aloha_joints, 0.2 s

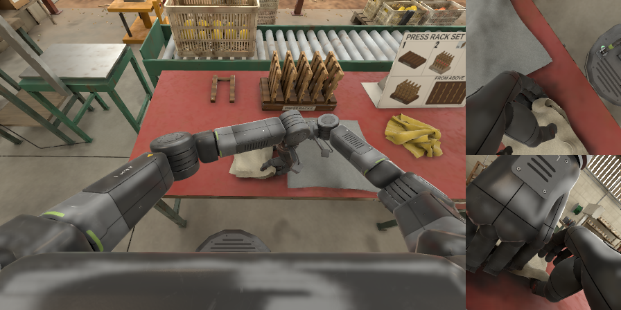R joints 40 37 -51 65 129 -69 -98, 461 -133 836, -1 57 -82, -1 82 57, 36, tips 15 21 124, 21 72 125, 4 73 125, -13 73 122, -28 74 109. L joints 60 -12 -81 67 56 -90 -13, 361 -131 834, -1 58 -82, -2 82 58, 36, tips 15 -21 124, 21 -72 125, 4 -72 125, -13 -73 122, -27 -75 109. Torso joints 338. Base. Head 0 57. Camera 68 -2 1415, 53 0 -85, 0 -100 0
[1.043, -0.216, -1.413, 1.163, 0.982, -1.564, -0.222, 0.38, 0.015, -0.021, 0.124, 0.021, -0.072, 0.125, 0.004, -0.072, 0.125, -0.013, -0.073, 0.122, -0.027, -0.075, 0.109, 0.705, 0.645, -0.898, 1.136, 2.257, -1.208, -1.706, 0.38, 0.015, 0.021, 0.124, 0.021, 0.072, 0.125, 0.004, 0.073, 0.125, -0.013, 0.073, 0.122, -0.028, 0.074, 0.109, 0.338, 0.000, 0.000, 0.000, 0.001, 1.002]

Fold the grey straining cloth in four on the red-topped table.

[1.102, -0.276, -1.462, 1.090, 1.051, -1.529, -0.209, 0.38, 0.015, -0.021, 0.124, 0.020, -0.072, 0.125, 0.004, -0.073, 0.125, -0.013, -0.072, 0.122, -0.027, -0.075, 0.109, 0.710, 0.678, -0.885, 1.138, 2.272, -1.241, -1.707, 0.38, 0.015, 0.021, 0.124, 0.021, 0.073, 0.126, 0.004, 0.072, 0.125, -0.013, 0.073, 0.122, -0.027, 0.074, 0.109, 0.338, 0.000, 0.000, 0.000, 0.004, 1.001]
